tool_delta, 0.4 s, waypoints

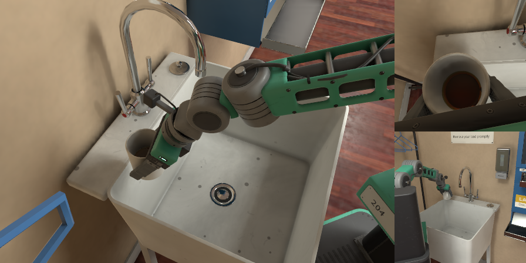R -129 600 403, -56 81 14, 24 0 97, 77. Camera 990, -1 78 62, 100 1 0

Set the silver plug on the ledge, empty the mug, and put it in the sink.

R449503493504499494490
